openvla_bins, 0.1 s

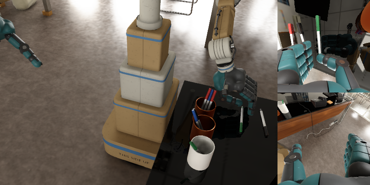R -448 -89 833, 33 94 -8, -85 26 -47, 156, tips 0 -96 181, 43 93 184, 14 93 184, -14 93 184, -43 93 184. L 405 47 1014, 41 77 48, -84 11 53, 17, tips 0 -10 166, 43 -53 184, 14 -53 184, -14 -53 184, -43 -53 184. Camera 744, 0 -74 -68

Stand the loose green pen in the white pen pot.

128 128 128 128 128 128 255 128 128 128 128 128 128 128 128 128 128 128 128 128 128 128 128 129 128 128 129 129 25 128 128 128 128 128 128 128 128 128 128 128 128 128 128 128
